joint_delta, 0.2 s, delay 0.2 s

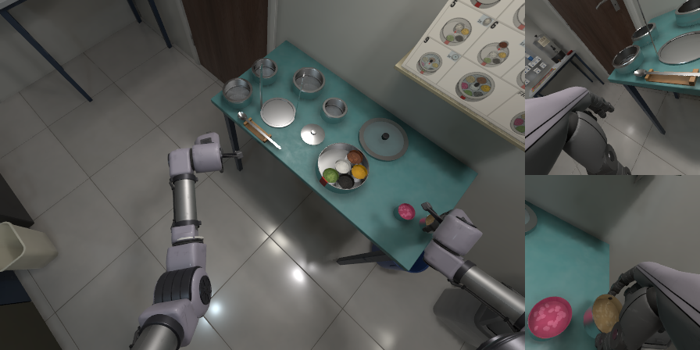R joints -47 51 109 -1 -68 117, 209 -576 888, 0 -1 -100, 17 -99 1, 34, tips 14 12 124, 23 78 125, 5 44 68, -11 40 60, -27 38 55. L joints 26 -13 63 164 53 -172, 621 35 892, 0 0 -100, -100 -1 0, 96, tips 15 12 123, 26 -105 124, 5 -106 125, -16 -106 122, -40 -102 103. Torso joints 587. Base. Camera 214 -15 1674, 35 -9 -93, -26 -97 0

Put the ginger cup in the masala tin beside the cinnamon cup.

R726347501460319317485t503516499i499487498m500500496r500501497l500501497 L501499499499500501500
